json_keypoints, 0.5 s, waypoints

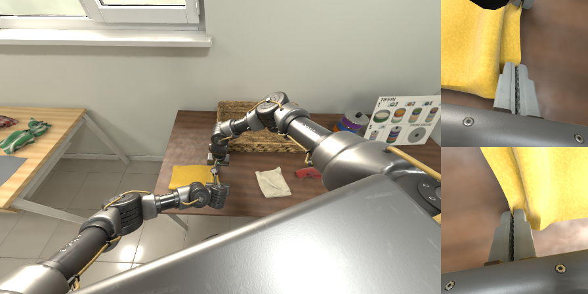R 513 -140 21, 2 5 -100, 37 93 6, 2. L 423 -111 25, 55 -18 -82, -37 -93 -5, 2. Base. Camera 120 -25 785, 56 -19 -81, -32 -95 0
{"right": {"points": [510.5, -146.9, 140.5, 509.4, -150.6, 20.0, 517.6, -130.1, 21.3]}, "left": {"points": [356.7, -89.9, 122.8, 418.5, -121.5, 24.2, 426.6, -101.2, 25.3]}, "base": [0.0, 0.0, 0.000]}

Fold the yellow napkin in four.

{"right": {"points": [517.8, -120.4, 186.7, 520.8, -120.1, 66.3, 528.0, -101.5, 68.2]}, "left": {"points": [369.6, -52.3, 169.8, 430.8, -88.3, 72.5, 438.3, -69.4, 72.3]}}
